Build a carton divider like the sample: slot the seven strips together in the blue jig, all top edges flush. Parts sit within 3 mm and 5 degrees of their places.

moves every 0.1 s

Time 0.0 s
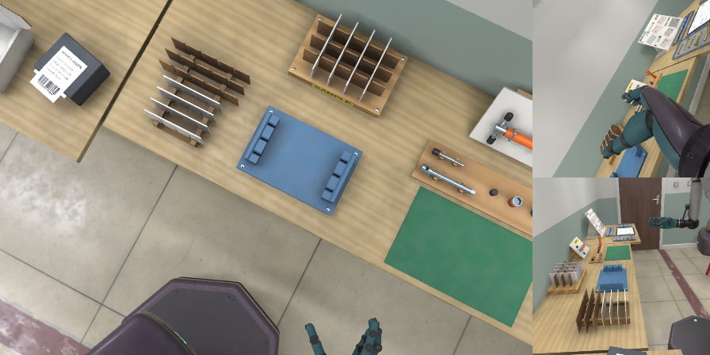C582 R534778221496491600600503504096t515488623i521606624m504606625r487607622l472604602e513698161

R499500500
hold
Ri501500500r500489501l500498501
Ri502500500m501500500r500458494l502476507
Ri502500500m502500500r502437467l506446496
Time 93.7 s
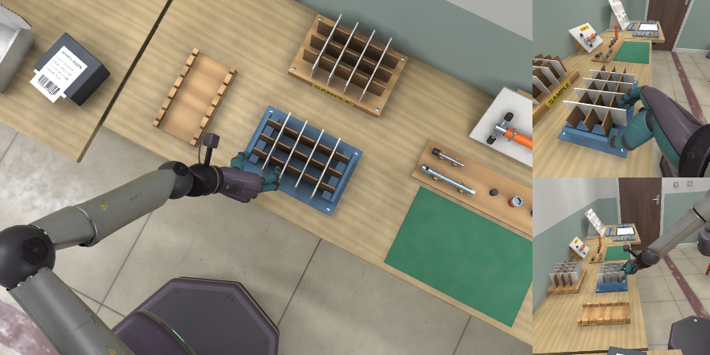C582 R495831306532580551585499448061t515508624i524587625m506581624r490540566l479540559e407730252

R510493493i500503499m502528499
R510485493m502528499
R509472491i500502500m501528498
R507459488i500502500m502528497
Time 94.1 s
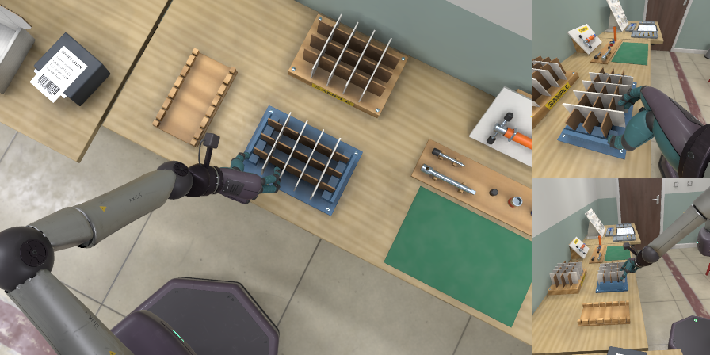C582 R496828304532580551585500447065t515508624i524586625m504589625r490540566l479540559e407726250

R500452481
R492449470i500498500m504521498
R481453461m501495501
R475459456i500498501m499480502
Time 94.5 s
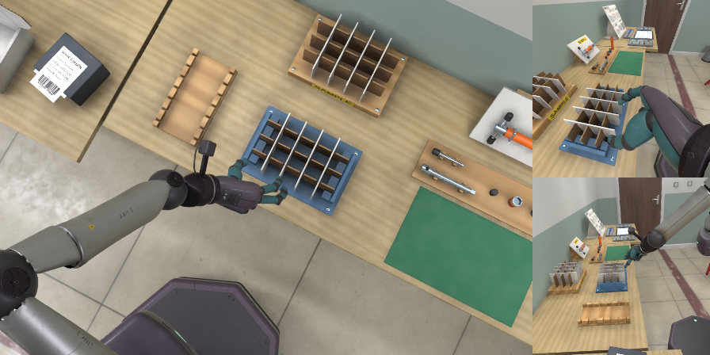C582 R495814298532580551585499447075t515508624i524587625m508609623r490540566l479540559e405712240

R476466455m499479501
R479471459i500499500e490469454
R484478468e496474463
R489484477e502479473
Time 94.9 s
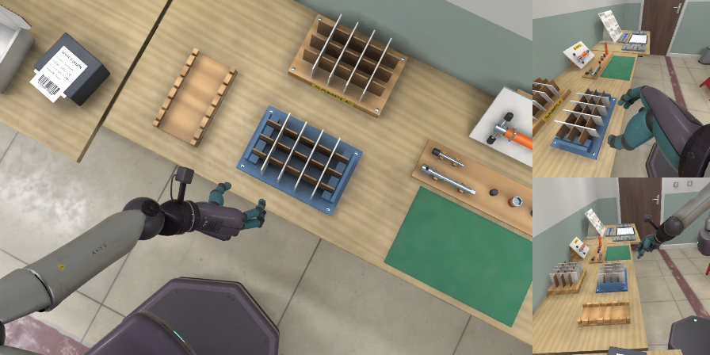C582 R486801283532580551585499448063t515508624i524585625m507586625r490540566l479540559e400701224

R494491487
R498496494
hold
hold
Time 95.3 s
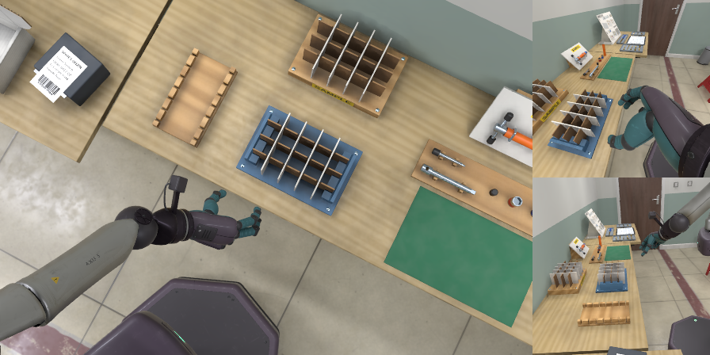C582 R485799280533580551585499447063t515508624i524585625m507586625r490540566l479540559e401698220

hold
hold
hold
hold
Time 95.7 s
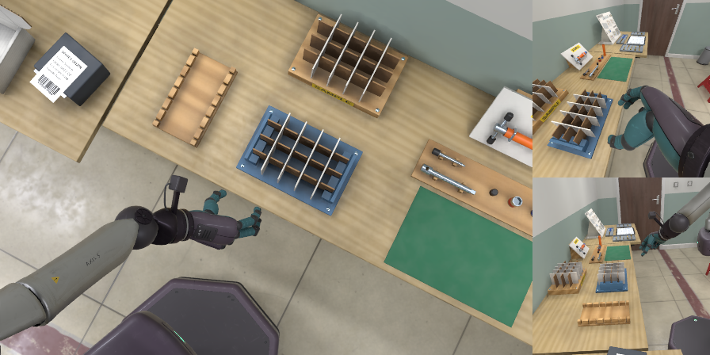C582 R485799280533580551585499447063t515508624i524585625m507586625r490540566l479540559e401698220

hold
hold
